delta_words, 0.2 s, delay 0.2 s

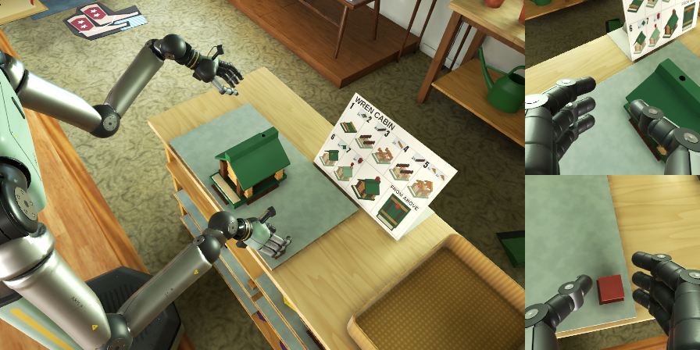R 64 1070 591, 64 72 27, 50 -12 -86, 42, tips 0 -31 145, 23 29 146, 0 29 147, -23 29 147. L -77 893 1062, 78 63 -1, -1 0 -100, 36, tips 0 28 145, 23 -26 147, 0 -26 146, -23 -26 146. Base. Camera 1181, 2 79 61, 100 -2 0

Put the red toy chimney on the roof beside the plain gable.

R left 1 up 1 away 1 close 1t500500500i500500500m500500500r500500500 L left 12 up 1 away 28 tipnear 1 cw 7 tipright 3 close 1t500500500i500501500m500500500r500500500 B500500500
